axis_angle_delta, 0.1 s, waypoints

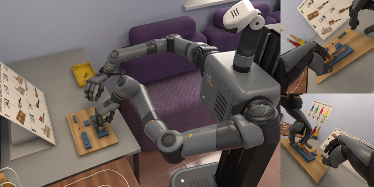R 598 -319 87, 35 49 -80, 66 47 58, 20, tips 17 28 124, 25 65 124, 6 65 124, -13 40 67. L 561 -172 57, 6 2 -100, -98 -18 -7, 27, tips 16 -25 123, 25 -68 125, 6 -69 125, -13 -40 67. Base. Camera 565 660 866, -16 -77 -62, -97 22 -2

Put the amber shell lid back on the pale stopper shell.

right position: 0.1 0.1 -0.2; rotation: 0.02 0.63 -0.78 0.3; gripper: 2.0; thumb: 0.0 0.0 0.0; index: 0.0 0.0 0.0; middle: 0.0 0.0 0.0; ring: 0.0 0.0 0.0
left position: 0.0 0.0 0.8; rotation: 0.20 0.98 -0.06 1.2; gripper: 3.0; thumb: 0.0 0.0 0.0; index: 0.0 -0.4 0.1; middle: 0.0 -0.1 0.1; ring: 0.0 0.0 0.0
base: 0.0 0.0 0.0
